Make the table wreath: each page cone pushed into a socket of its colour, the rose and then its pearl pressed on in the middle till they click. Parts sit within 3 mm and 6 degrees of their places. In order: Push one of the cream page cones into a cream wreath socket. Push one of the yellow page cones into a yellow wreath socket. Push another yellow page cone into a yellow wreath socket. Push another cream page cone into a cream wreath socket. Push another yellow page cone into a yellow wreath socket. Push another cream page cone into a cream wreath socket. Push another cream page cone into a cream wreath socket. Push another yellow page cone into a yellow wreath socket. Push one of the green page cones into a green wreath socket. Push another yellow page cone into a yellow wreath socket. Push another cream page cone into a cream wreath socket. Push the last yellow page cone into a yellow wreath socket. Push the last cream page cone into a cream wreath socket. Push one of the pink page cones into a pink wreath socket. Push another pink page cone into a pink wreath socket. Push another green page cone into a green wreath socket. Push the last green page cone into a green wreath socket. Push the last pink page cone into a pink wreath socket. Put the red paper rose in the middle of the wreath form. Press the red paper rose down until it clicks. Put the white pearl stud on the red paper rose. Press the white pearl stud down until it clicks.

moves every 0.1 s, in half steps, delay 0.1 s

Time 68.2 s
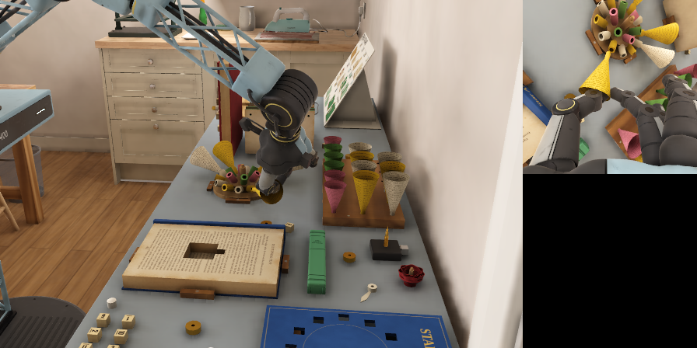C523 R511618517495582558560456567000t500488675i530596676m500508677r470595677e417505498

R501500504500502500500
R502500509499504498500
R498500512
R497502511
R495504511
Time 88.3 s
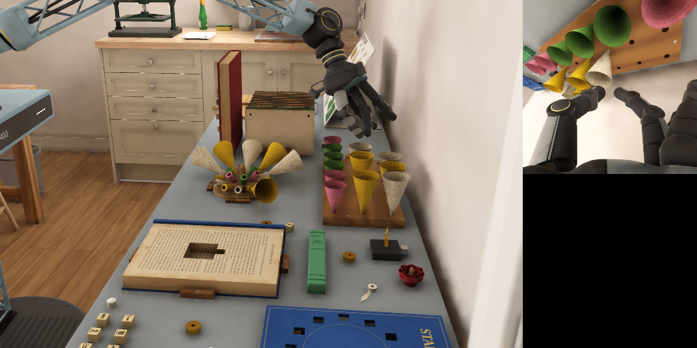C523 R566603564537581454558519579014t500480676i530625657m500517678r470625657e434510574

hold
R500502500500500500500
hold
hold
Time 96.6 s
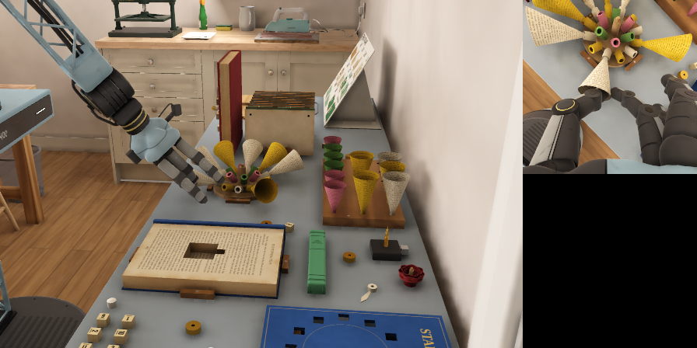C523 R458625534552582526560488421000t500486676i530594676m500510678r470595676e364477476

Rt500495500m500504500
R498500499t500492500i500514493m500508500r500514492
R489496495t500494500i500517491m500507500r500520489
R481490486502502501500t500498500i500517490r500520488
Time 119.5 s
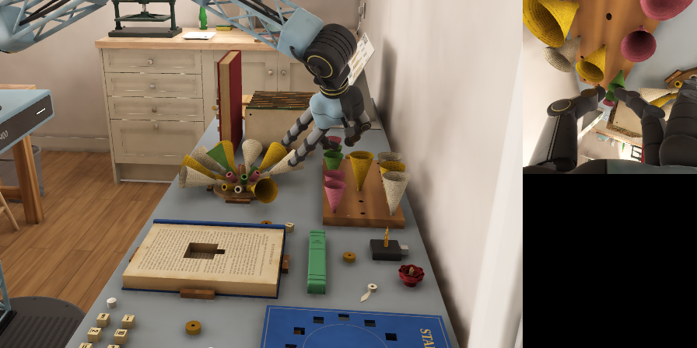C523 R552604541520581556402522503013t500480676i530621660m500517678r470625657e435512538

R509504498
R502502499501502498500i500503497
R500500500
hold
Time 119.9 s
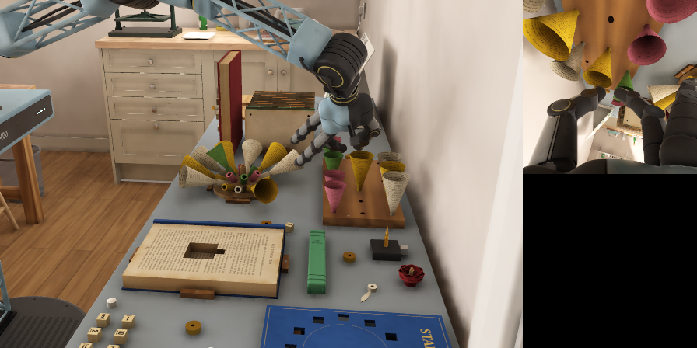C523 R553604541520580557402521506013t500480676i530620662m500517678r470625657e435514537

R500502500i500503497
R501512498502500499500
R502522499i500503497
R502528499i500503497
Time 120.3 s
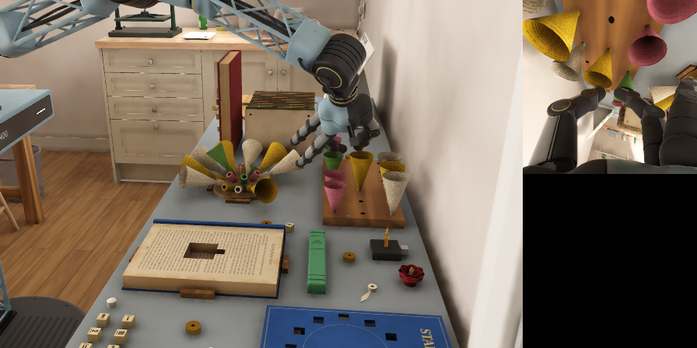C523 R554606541521579558403521506013t500480676i530618663m500517678r470625657e436515536

R504526501t500502500i500507494m500497500
R504522501t500505500i500508493m500495500
R504516499m500495500
Rt500505500m500495500
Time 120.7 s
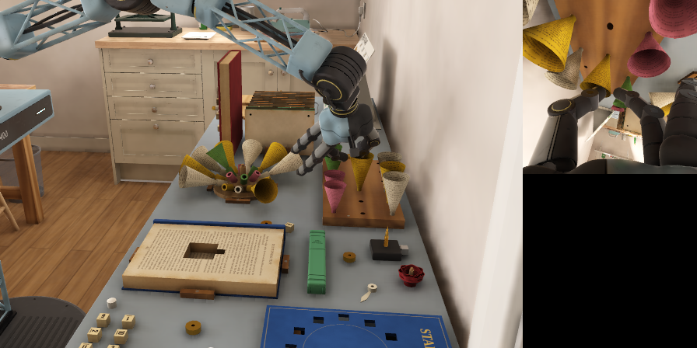C523 R554611541521579558403521506008t500483676i530621660m500514678r470625657e437518535

R500502500t500505500m500495500
Rt500505500m500495500
Rt500505500m500496500
Rt500502499i500502498m500496498
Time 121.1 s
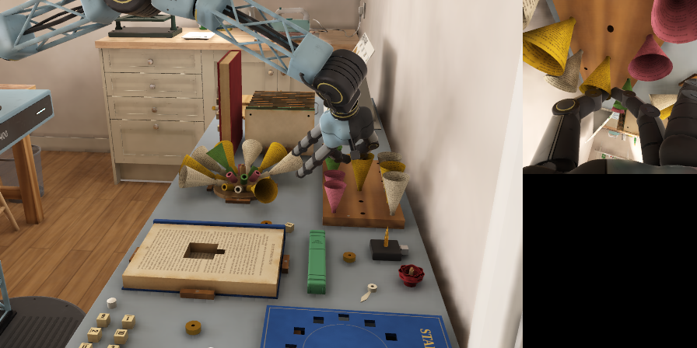C523 R555611541521579558403522506000t500488676i530622660m500510679r470625657e437518535

R500498500t500504498i500499500m500491496r500497503
R500486500t500506496i500495504m500487493r500492507
R496468499499498498500i500493506m500489494
R488444498497490491500t500508497i500494505m500488495r500491507
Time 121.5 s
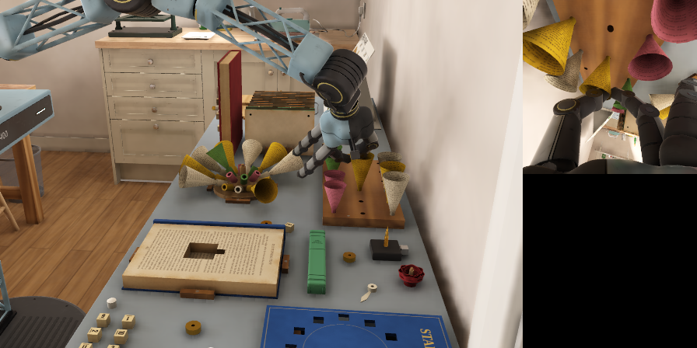C523 R555610541521579558403521506000t500488676i530616665m500509678r470621661e436517535

R475432494495480482500i500495503r500491507
R455440489490464470500i500496503r500492506e451418462
R438456484485450458500t500507497i500498501r500493505e436408441
R430468481483444453500i500501499r500496502e433412444
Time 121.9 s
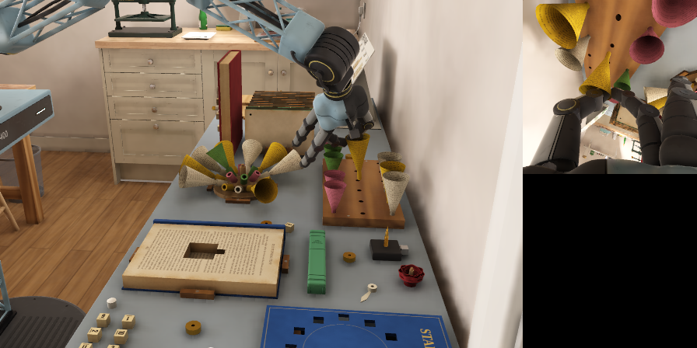C523 R548598539524578557408537488000t500489676i530607671m500509678r470611668e427501529

R428480483483444453500e438426463
R429492485482446455500i500497502r500499500e443438468
R427498478480446454500i500495503r500495503
R426500476478446456500r500493504
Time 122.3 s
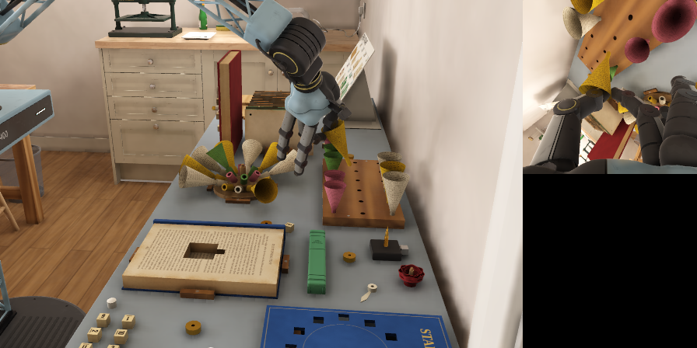C523 R532595535529577557441561447000t500489676i530606672m500509678r470606671e415487522

R424506475476444455500
R422512475475444457500
R419516470473444458500i500498501r500497501
R417518469473446458500
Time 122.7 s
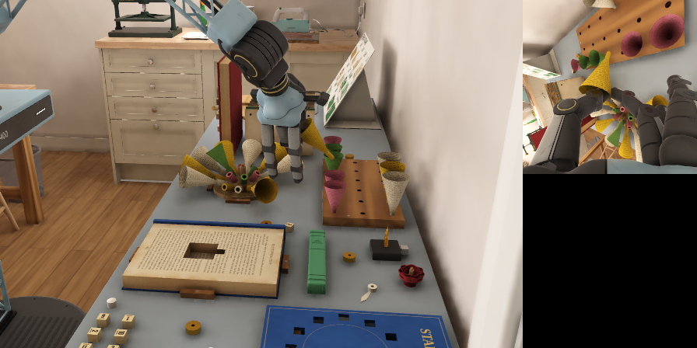C523 R517597529532578554486560422000t500489676i530603673m500509678r470600674e403478515

R417522469470444460500r500497501
R414524468470444460500i500498501r500496502
R414526468468442459500
R413530470468442461500
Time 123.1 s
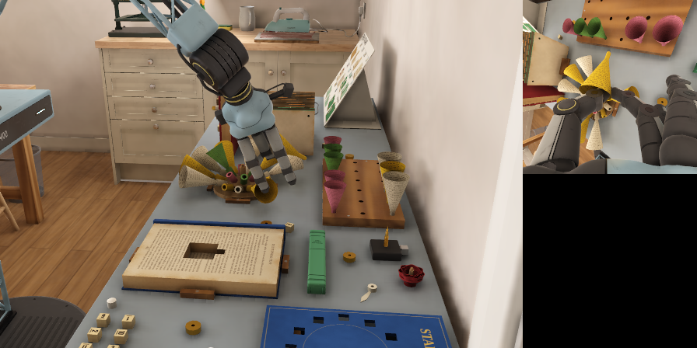C523 R502602524535579551528543414000t500489676i530601674m500509678r470596676e391472506

R414532472467440463500
R413538478467438465500
R411542482465436464500
R414546489465436464500
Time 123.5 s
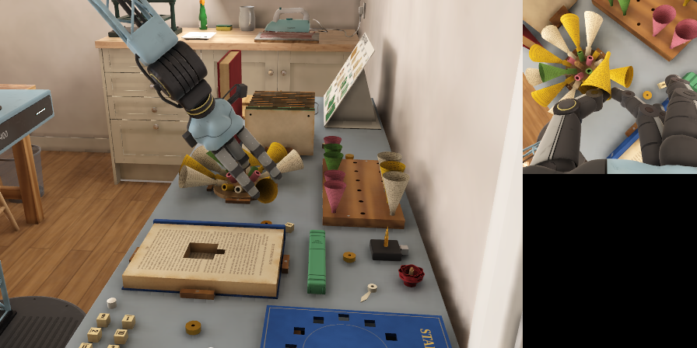C523 R484609518536581546569511428000t500489676i530600674m500509678r470595677e380470497

R421546497468440467500
R436542504472450475500
R457530506480464484500
R475518507488478492500
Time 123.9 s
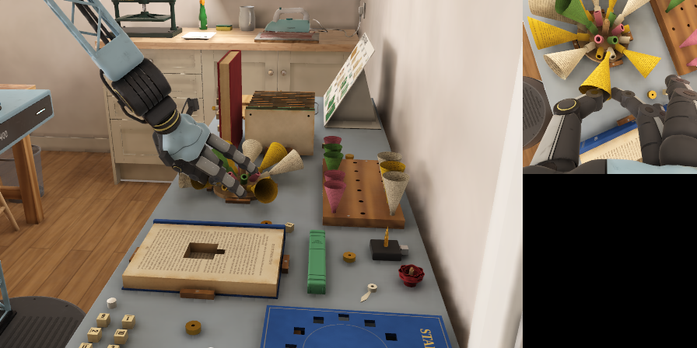C523 R470618517536583542590481460000t500489676i530600674m500509678r470595677e372471489

R491508503495490496500
hold
R500500500
hold
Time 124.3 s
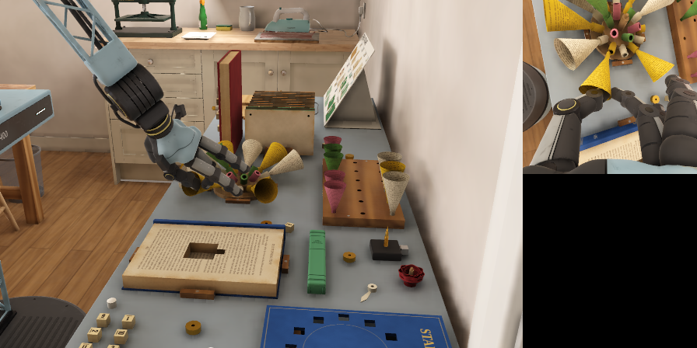C523 R468620518536584541592477467000t500489676i530600674m500509678r470595677e371471488

hold
R501502498
R503506497502502499500
R505508497503502497500
R504506499
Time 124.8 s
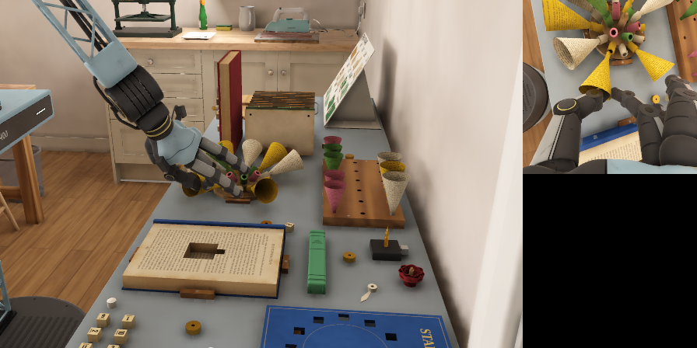C523 R468621517537583542591477466000t500489676i530600674m500509678r470595677e371473486

R503504503
R506504508
R506504508
R507504511
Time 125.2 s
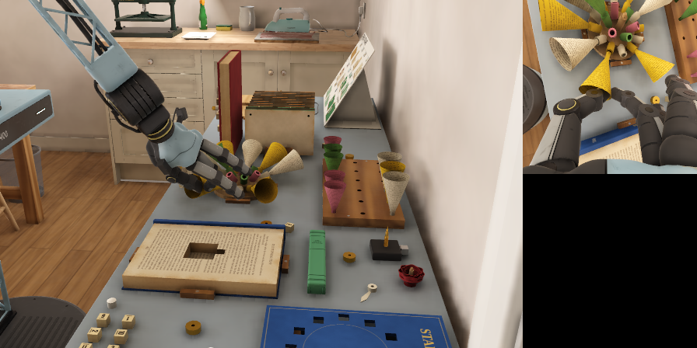C523 R469622519537583542591476466000t500489676i530600674m500509678r470595677e372474485

R505504510
R508504509
R506504508
R507504511
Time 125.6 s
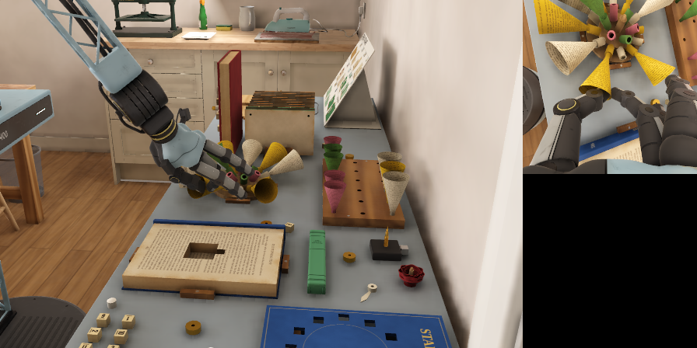C523 R471622520537583542591476466000t500489676i530600674m500509678r470595677e374474486

R507504511
R506504508
R505502506
R503502503
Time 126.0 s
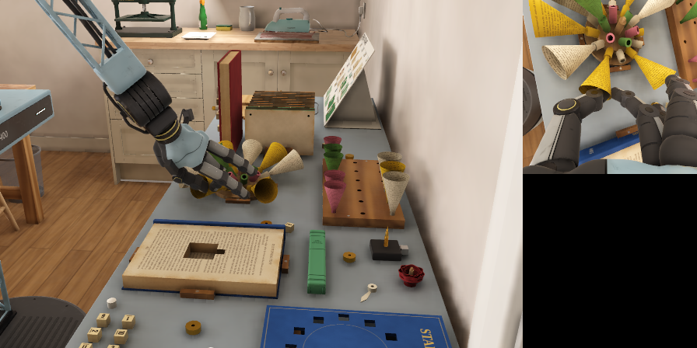C523 R472623522537583542591476466000t500489676i530600674m500509678r470595677e375475486

hold
R500500500
hold
hold
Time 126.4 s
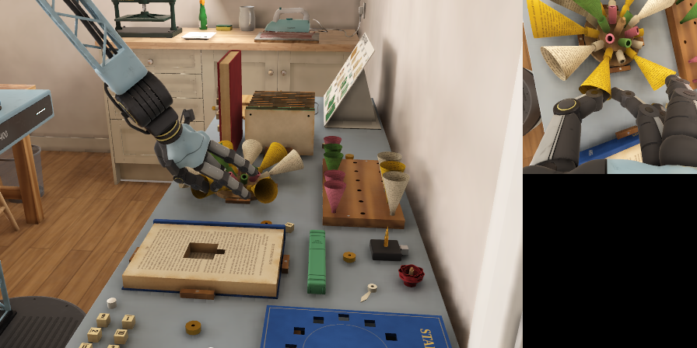C523 R472623522537583542591476466000t500489676i530600674m500509678r470595677e376475486

Rt500505498i500499500m500492497
R501500502t500501499i500499500m500498499
Rt500499500i500501500m500501500
Ri500501500
Rt500499500m500501500
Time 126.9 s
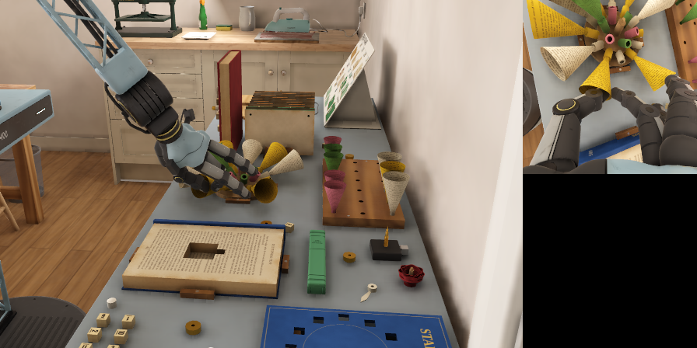C523 R472623523537583542591476466000t500487676i530601674m500510678r470595677e376475486

Rt500499500
Rt500496500m500504500
R499500498t500492500i500510494m500507500r500512493
R495498488t500494500i500513492r500517491
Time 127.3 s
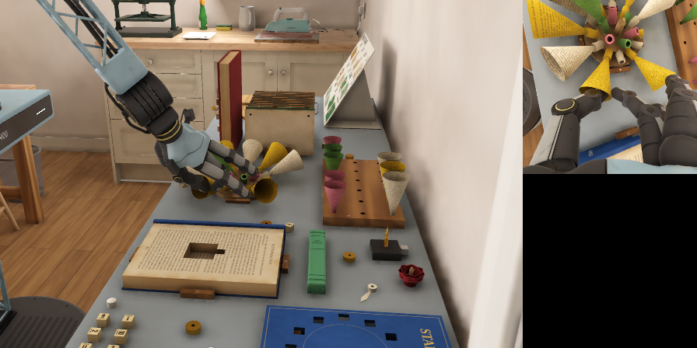C523 R472623522537583542591476466009t500483676i530605672m500515678r470600674e376475486

R494490477i500513491m500504500r500523485
R503476461493492496500i500511492r500518488
R523460457484482489500i500510492r500513490
R563450479470466483500i500510492
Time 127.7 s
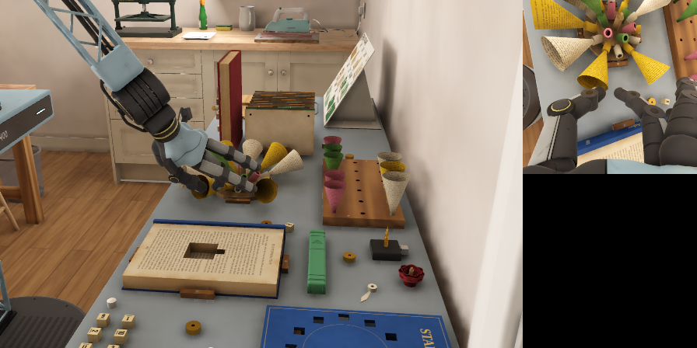C523 R473619516538584540592472472013t500480676i530617663m500517678r470621660e373473487

R600448509459456477500i500507494r500503497
R621452536452450477500r500503497e557488569
R620458544452452477500i500502498r500504496e555500554
R614464545456454480500e556508544
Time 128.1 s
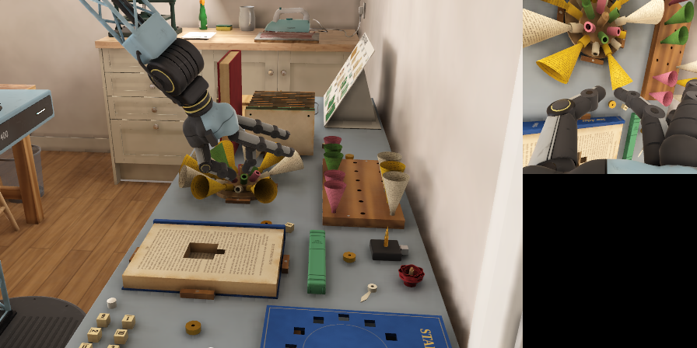C523 R497608521540588525587455518014t500480676i530624657m500518678r470621660e382471499

R612470546460456482500e558514544
R608474545459458484500r500503497e562514556
R604480544460460486500e565514568
R601480545460460486500
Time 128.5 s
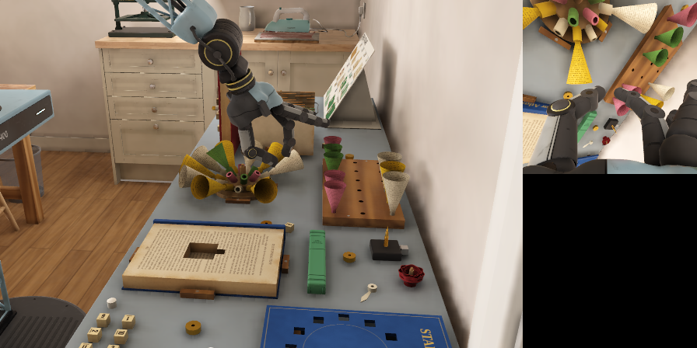C523 R516604528543589515574456551014t500480676i530625657m500518678r470621660e395474508

R606484544460458488500
R610486545457458489500r500503497
R615490547453456488500
R621494549450454487500
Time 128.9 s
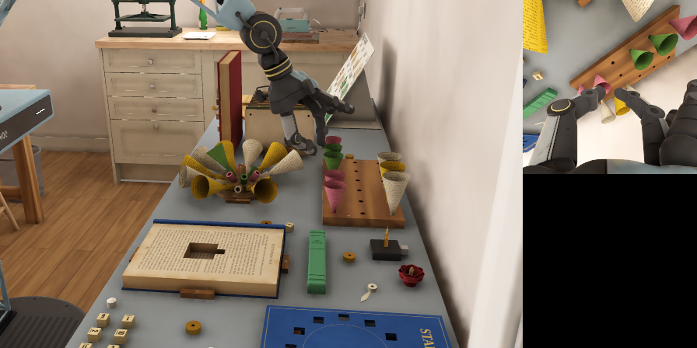C523 R538601537546589503551471581014t500480676i530625657m500518678r470620661e408480523

R626498548447452488500r500503497
R630506545444454492500
R624514539446456492500r500503497
R607520532454462493500r500503497
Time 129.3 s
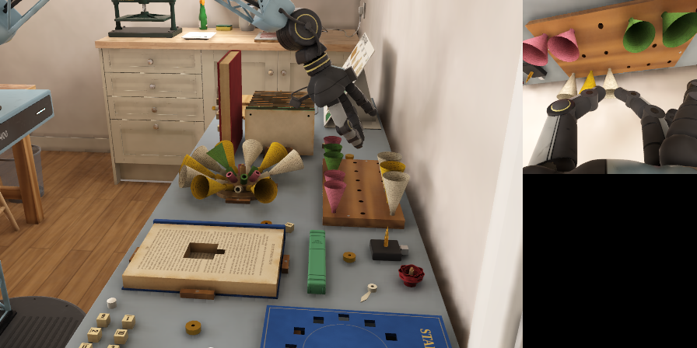C523 R564601545552584487521502598014t500480676i530625657m500518678r470618663e424494539

R584522521464472495500r500503497
R557520513476482497500
R531514507485490495500
R512506502
